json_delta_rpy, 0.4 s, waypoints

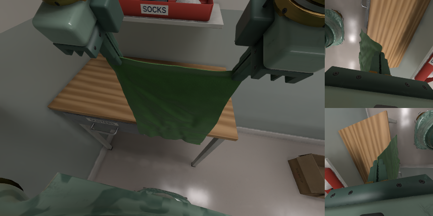R 371 -88 1156, 37 -1 -93, -93 0 -37, 2. L 370 154 1157, 36 1 -93, 93 0 36, 2. Base. Head 11 54. Camera 163 15 1301, 57 12 -81, 20 -98 0

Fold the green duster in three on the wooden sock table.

{"right": {"position": {"x": 17.1, "y": -0.7, "z": -55.3}, "rotation": {"roll": 0.1, "pitch": 3.2, "yaw": -0.1}, "grip": 0.03}, "left": {"position": {"x": 15.8, "y": -0.3, "z": -55.2}, "rotation": {"roll": -0.4, "pitch": 3.1, "yaw": 0.0}, "grip": 0.03}, "base": {"forward": -0.2, "left": -0.1, "turn_left": 0.0}}
